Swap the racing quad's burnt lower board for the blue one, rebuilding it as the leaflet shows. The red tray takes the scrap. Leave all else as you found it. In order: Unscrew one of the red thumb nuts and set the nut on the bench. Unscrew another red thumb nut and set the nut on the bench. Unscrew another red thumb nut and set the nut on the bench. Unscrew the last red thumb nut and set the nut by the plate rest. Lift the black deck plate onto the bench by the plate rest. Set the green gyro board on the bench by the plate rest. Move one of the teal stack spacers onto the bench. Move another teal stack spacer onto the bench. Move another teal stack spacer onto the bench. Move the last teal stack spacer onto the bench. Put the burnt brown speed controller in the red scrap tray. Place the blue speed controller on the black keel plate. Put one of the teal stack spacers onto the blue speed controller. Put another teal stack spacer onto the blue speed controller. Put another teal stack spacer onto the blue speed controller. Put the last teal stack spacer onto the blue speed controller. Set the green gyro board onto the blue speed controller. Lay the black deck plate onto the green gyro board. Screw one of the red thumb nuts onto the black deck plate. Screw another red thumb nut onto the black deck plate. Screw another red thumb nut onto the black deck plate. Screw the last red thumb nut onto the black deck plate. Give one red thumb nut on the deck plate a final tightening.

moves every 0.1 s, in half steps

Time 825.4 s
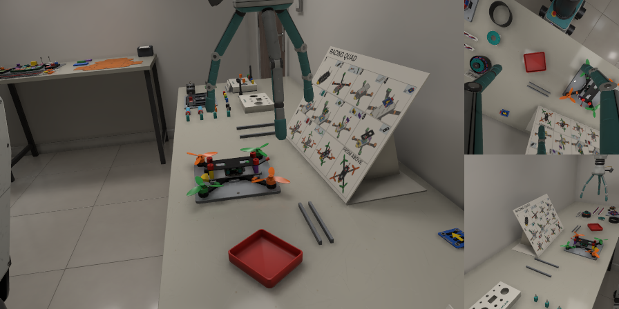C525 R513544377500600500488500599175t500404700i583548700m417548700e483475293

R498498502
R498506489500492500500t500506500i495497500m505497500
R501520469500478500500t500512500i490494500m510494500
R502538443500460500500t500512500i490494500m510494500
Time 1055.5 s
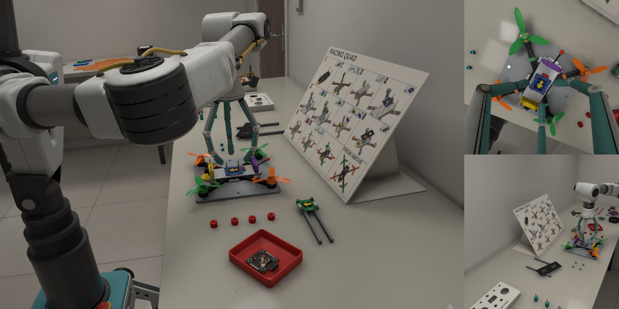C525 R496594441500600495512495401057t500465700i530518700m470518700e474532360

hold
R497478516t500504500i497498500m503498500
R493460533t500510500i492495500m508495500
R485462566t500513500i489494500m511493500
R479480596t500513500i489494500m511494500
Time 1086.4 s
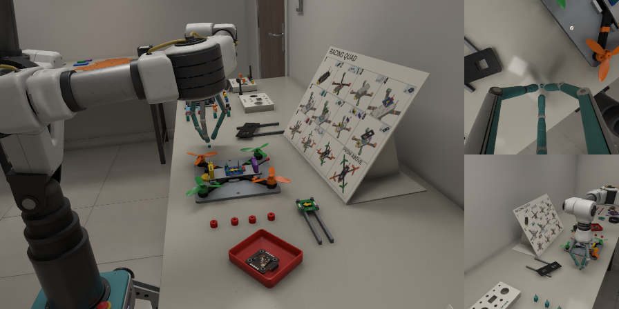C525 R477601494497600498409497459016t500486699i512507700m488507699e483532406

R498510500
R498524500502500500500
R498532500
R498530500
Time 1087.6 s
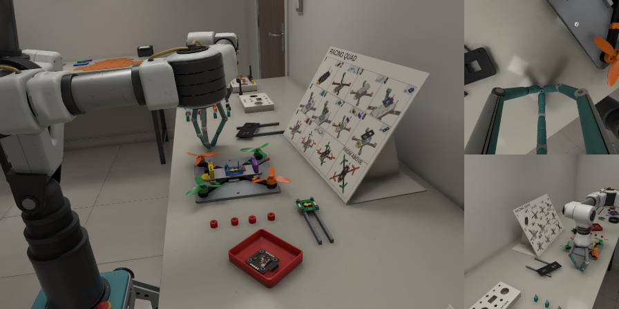C525 R477607493497600499409497459007t500490699i508505700m492505699e483535405

Rt500504500i496498500
Rt500502499i496498498m503498498
Rt500505497i492495496m508495496
hold
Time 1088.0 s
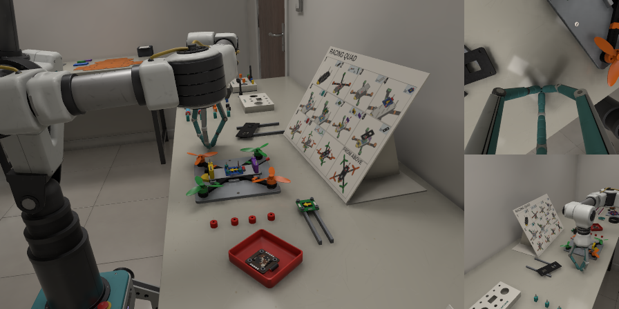C525 R477607493497600499409497459004t500491699i507504699m493504699e483535405

Rm507496497
Rt500505499i494496498
hold
hold
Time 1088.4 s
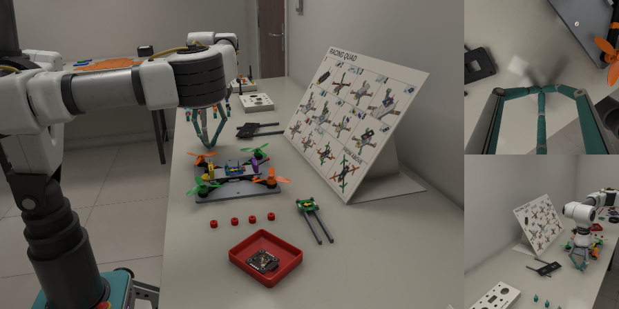C525 R477607493497600499409497459004t500491699i507504699m493504699e483535405

R498480502
R500456500
R504428491
R509416475
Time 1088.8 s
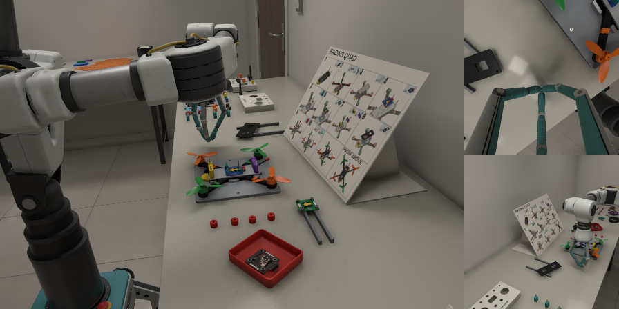C525 R477599492497600499409497459004t500491699i507504699m493504699e483532405

R522428447
R536448422
R544470401
R548480394
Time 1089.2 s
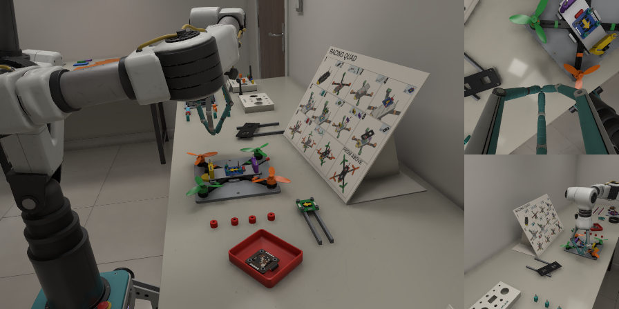C525 R483591479497600500409497459004t500491699i507504699m493504699e482528393

R548484392
R548486392
R548486392
R548490394498502502500
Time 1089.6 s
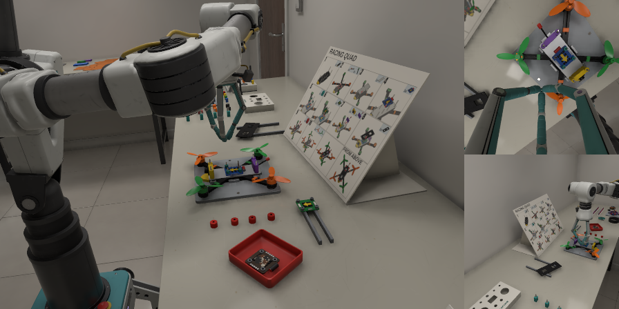C525 R492589460497600500409497459004t500491699i507504699m493504699e479528376

R544500401
R540516412
R528532439
R514542466
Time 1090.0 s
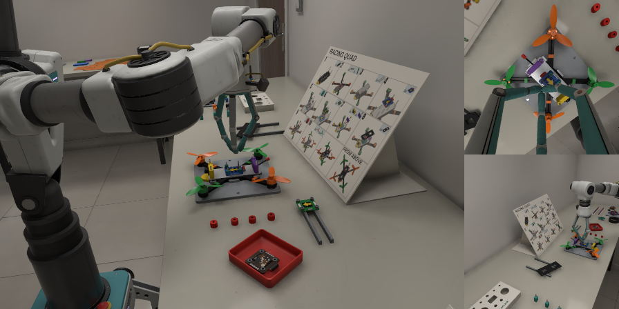C525 R499592446496600499408496460004t500491699i507504699m493504699e475531363

R502532490
hold
R499502504
Ri493496497m507497498
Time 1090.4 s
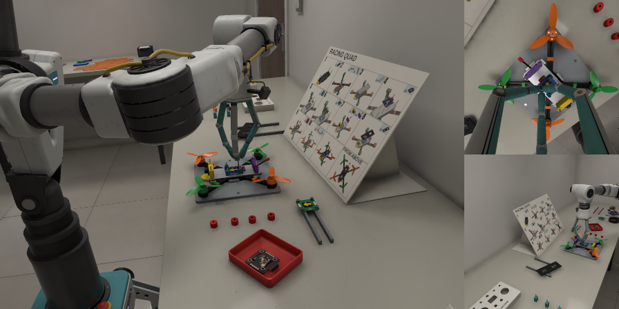C525 R499595445496600499408496460004t500491699i507504699m493504699e475533362

hold
R498498502
R498498502500500498500
R497502503
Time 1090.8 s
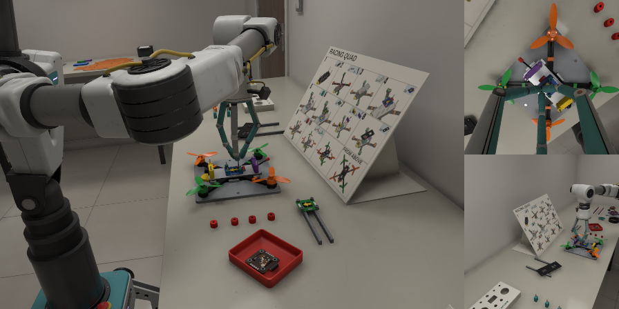C525 R499596445497600499408496460004t500491699i507504699m493505699e475533362

R497504503e498496498
R497508503e500500500
R497508503
R498510502
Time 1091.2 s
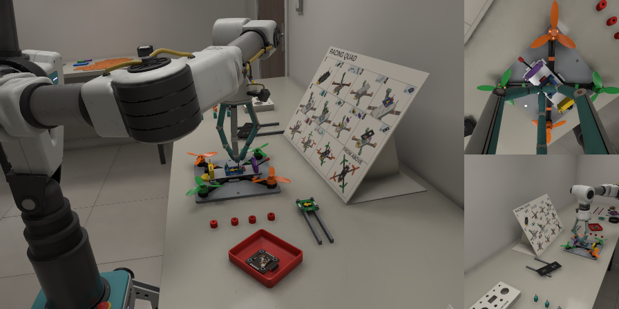C525 R499597446497600499408497460004t500491699i507504699m493505699e475533362

R498510502
R498510502
R498510502
R498510502
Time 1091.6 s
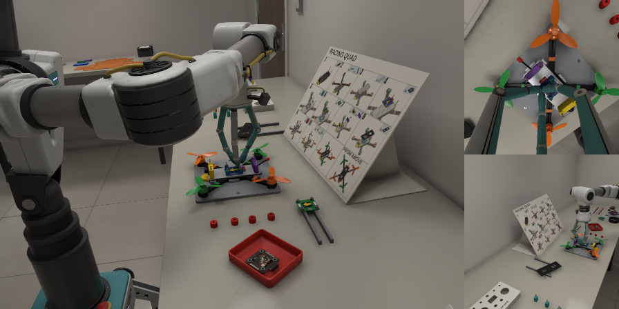C525 R499599446497600499408497460004t500491699i507504699m493505699e475534362

R498510502
R498510502
R498508502
hold
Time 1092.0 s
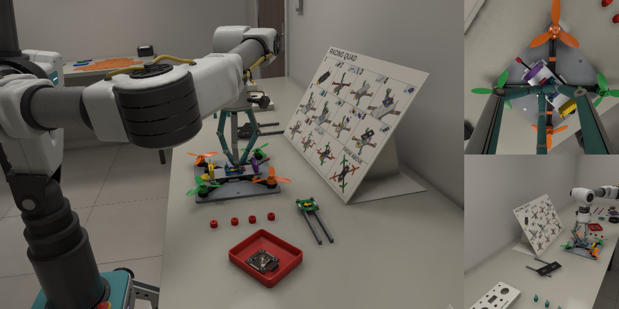C525 R499601446497600499408497460004t500491699i507504699m493505699e475535362

R498498502
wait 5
Rt500504499i495497498m505497498
Rt500501499i498499499m502499499
Rt500499500i501500500m499500500
Rt500499500i501501500m499501500
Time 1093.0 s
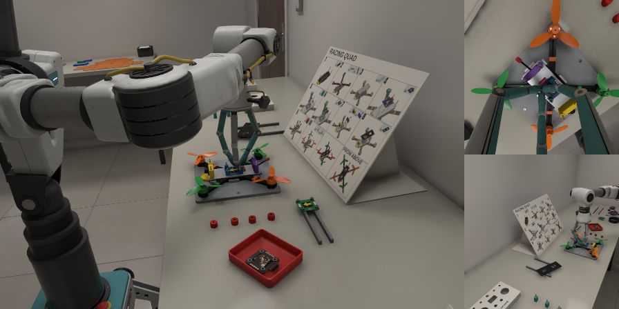C525 R499601446497600499408497460006t500490699i508504699m492505699e475535362

Rt500498500i502501500m498501500
R500498502t500498500i502501500m498502500
Rt500497500i503502500m497502500
hold
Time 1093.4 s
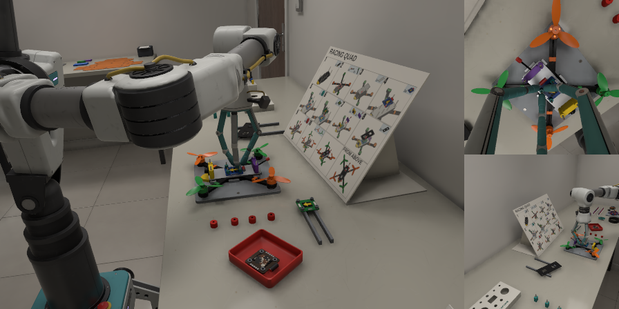C525 R499601446497600499408497460011t500488699i510506699m490507699e475535362

R498498502
hold
R498494502
R498480502498500500500
R498464502m499500500
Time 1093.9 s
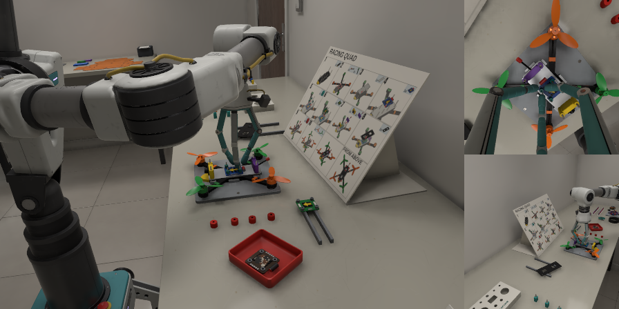C525 R499599445497600499408497460014t500487699i512507699m489507699e475534362

R497452503t500499500i501501500
R497452503
R498464502m499500500
R498480502
